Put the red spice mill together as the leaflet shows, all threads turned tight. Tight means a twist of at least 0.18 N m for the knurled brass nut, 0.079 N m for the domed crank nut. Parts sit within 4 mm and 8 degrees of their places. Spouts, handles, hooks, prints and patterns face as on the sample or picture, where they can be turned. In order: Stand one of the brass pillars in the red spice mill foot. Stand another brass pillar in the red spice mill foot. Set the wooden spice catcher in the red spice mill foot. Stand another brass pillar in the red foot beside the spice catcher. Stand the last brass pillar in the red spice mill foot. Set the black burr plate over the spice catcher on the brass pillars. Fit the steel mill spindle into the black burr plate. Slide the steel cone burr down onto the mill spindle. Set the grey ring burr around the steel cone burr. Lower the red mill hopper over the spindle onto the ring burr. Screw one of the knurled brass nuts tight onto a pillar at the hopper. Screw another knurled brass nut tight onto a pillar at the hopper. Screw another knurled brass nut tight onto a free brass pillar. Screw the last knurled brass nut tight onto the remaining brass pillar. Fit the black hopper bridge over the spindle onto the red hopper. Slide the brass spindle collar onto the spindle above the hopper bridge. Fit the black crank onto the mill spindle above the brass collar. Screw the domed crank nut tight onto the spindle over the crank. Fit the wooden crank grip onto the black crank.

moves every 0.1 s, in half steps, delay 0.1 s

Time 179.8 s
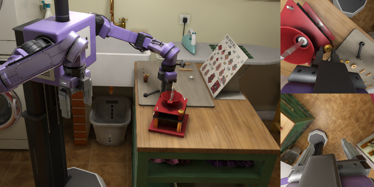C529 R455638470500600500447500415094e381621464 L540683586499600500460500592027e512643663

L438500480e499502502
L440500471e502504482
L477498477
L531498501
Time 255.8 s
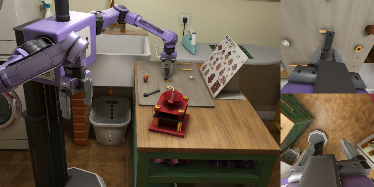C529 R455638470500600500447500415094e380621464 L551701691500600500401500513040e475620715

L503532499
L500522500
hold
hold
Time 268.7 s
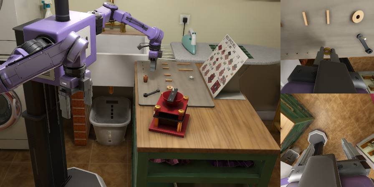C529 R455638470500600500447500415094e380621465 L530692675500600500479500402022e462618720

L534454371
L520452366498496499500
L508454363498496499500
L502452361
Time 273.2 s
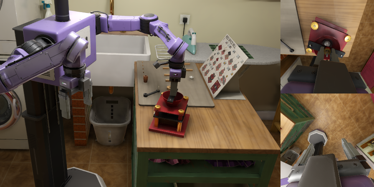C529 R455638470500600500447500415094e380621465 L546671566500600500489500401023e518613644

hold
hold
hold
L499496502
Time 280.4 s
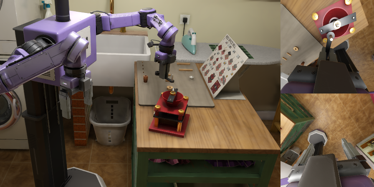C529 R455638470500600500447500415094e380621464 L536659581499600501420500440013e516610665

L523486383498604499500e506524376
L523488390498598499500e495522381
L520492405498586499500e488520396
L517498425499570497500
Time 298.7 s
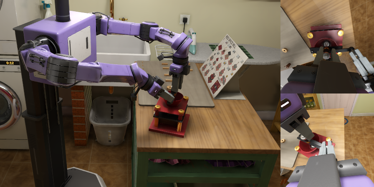C529 R542665543576561522528500404007e444603475 L550664563500600501448500414027e517621639

R499494502500500500500 L439498541e504504563
L452500521
L492500487
L538500461
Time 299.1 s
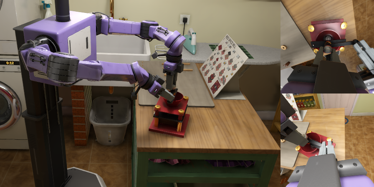C529 R542664544576561522528500404007e444603475 L543664569501600499448500415027e518621648

R499498497 L557500461
L544500484
L505500513e500510514
L459500540e505508554
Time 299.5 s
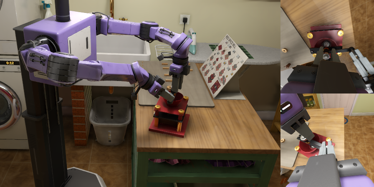C529 R542664543576562522528500404007e444602475 L550664563500600500448500415027e517620640

L439500541e504508558
L451500520
L492498490
L538498461
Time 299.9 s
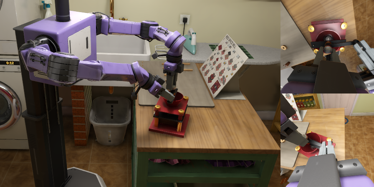C529 R542664544576561522528500404007e444603475 L543664569501600500448500415027e518622648

L559500462
L546502482
L504500512e500508514
L457500539e505510554
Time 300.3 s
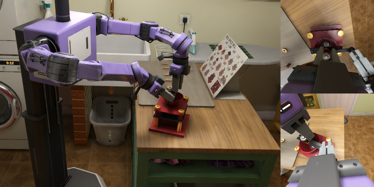C529 R542664543576562522528500404007e444602475 L550664563500600501448500415027e517620639

L439498541e504506563
L451498523
L492498490
L538500461
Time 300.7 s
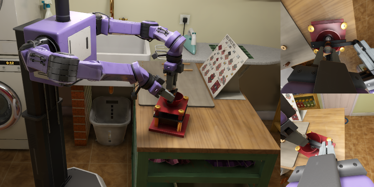C529 R542664544576561522528499404007e444603475 L543664569501600499448500415027e518621648

L557500461e494504441
L544500484e496506466
L505500513
L459500540
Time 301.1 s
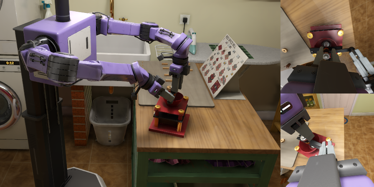C529 R542664543576562522528499404007e444602475 L550664563500600500448500415027e517621639

L441500538
L457500517
L490500493e499504494
L517500482e498504477
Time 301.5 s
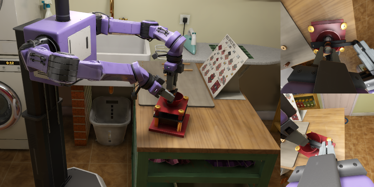C529 R542664544576561522528499404007e445603475 L543664568501600499448500415027e518621647

L523500487e500502476
L517500497e498504492
Le499504497
hold
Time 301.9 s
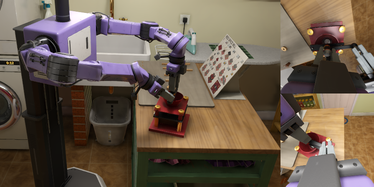C529 R542664543576561522528499404007e444602475 L546665566500600500448500415027e518621644

hold
hold
L491498511
L481498521
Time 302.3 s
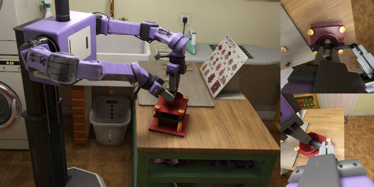C529 R542664543576561521528499404007e445602475 L546665566500600500448500415027e517622644

L477500513
L487500498
L518500473
L546498461e495502443
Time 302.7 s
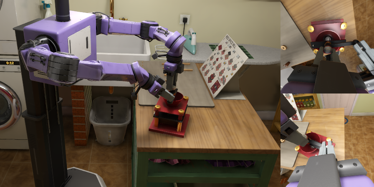C529 R542664543576562521528499404007e444603475 L543665568500600500448500415027e518621647

L549500477e497502455
L524500500
L480500530
L444498544e505502564
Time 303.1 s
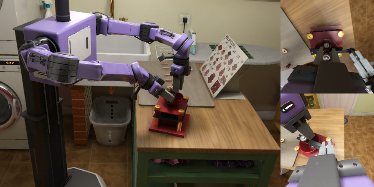C529 R542664543576562522528500404007e444602475 L551665563500600501448500415027e517621640

L442498533
L467498507
L516498472
L553500456e495502436
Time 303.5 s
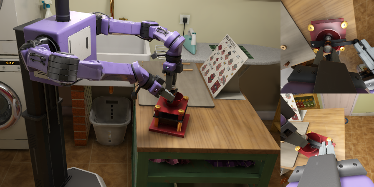C529 R542664544576561522528499404007e444603475 L543665568501600499448500415027e518622648

L555500472
L527502499
L481500528
L444500544
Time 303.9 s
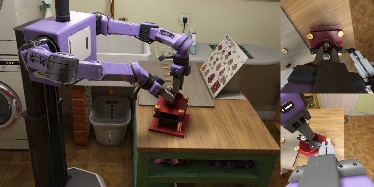C529 R542664543576562522528500404007e444602475 L550665563500600500448500415027e517622640

L442500533e503504550
L464498510
L514498476
L552500458
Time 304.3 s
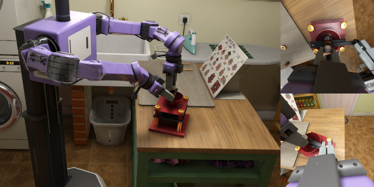C529 R542664544576561522528499404007e445602475 L543665568501600499448500414027e518622647

L556502470
L531500494
L483500525e504510534
L445498543e504510565
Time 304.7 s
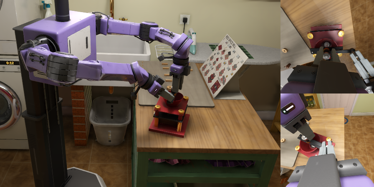C529 R542664543576561522528500404007e444602475 L550665564500600501448500415027e517621640

L443500534
L464500510
L510500478
L552500458
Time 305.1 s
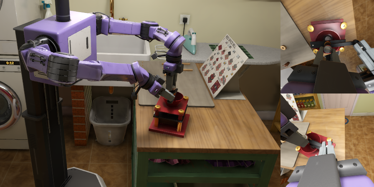C529 R542664544576561522528500404007e444603475 L543665568501600499448500414027e518622647

L556500470e495504451
L529500496e498508484
L483502525
L448500542
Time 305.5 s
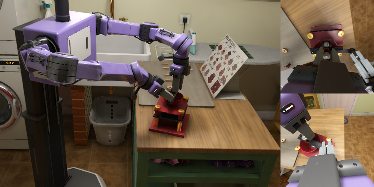C529 R542664543576561522528500404007e444603475 L550665564500600500448500414027e517622640

L448502530
L469500506
L502500489
L522500486e498506477
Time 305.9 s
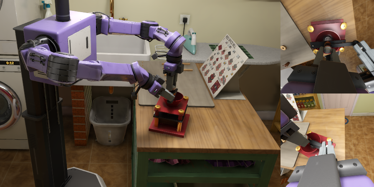C529 R542664544576561522528500404007e444603475 L543665568501600499448500415027e518621647

L523500491e498506484
hold
hold
L499500502
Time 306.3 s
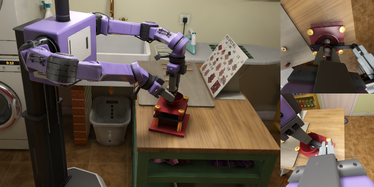C529 R542664543576561522528500404007e444603475 L546665566500600500448500415027e517622644

hold
hold
L500500500500528500494
L500500500500558500500e499516494
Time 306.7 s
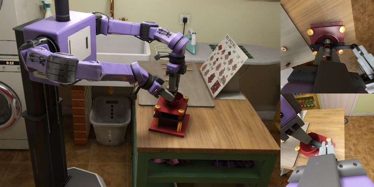C529 R542664543576561522528500404007e444603475 L546665566500600500448500415027e517622644

L500500500500594500494
L500500500500614500500e496534492
L500500500500628500500
L500502500500632500504e495536487
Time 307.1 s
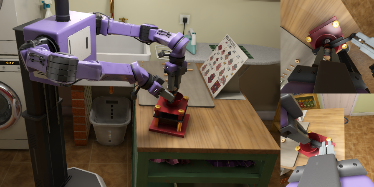C529 R542664543576561522528500404007e444602475 L546665566500600500413500450025e517625643

L498502499500634500504
L498502499500634500500
L498502499500632500500
L498502499500634500500e498510496
